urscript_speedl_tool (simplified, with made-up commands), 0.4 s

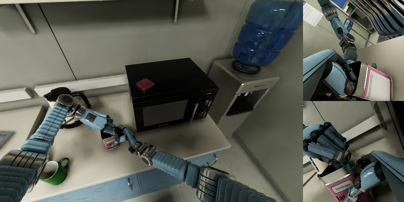R -215 640 354, -90 37 -21, -23 -1 97, 76, tips 16 43 128, 24 134 128, 6 136 128, -11 136 123, -27 133 106. L -227 594 365, 10 96 26, -92 -1 38, 0, tips 17 -76 121, 17 -106 127, 7 -69 80, -9 -63 71, -21 -61 61. Camera 692, 0 71 71, 100 0 0

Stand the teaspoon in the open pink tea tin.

right: speedl(in_tool([0.000, 0.000, 0.000, 0.00, 0.00, 0.00]), a=5)
right: rq_move(110)
right: set_thumb([0.000, 0.000, 0.000])
right: set_index([0.000, 0.000, 0.000])
right: set_middle([0.000, 0.000, 0.000])
right: set_ring([0.000, 0.000, 0.000])
right: set_little([0.000, 0.000, 0.000])
left: speedl(in_tool([-0.037, 0.001, -0.124, 0.00, 0.00, 0.00]), a=5)
left: rq_move(252)
left: set_thumb([-0.001, -0.004, 0.011])
left: set_index([0.002, 0.014, 0.001])
left: set_middle([0.000, 0.000, 0.000])
left: set_ring([0.000, 0.000, 0.000])
left: set_little([0.001, 0.000, 0.003])
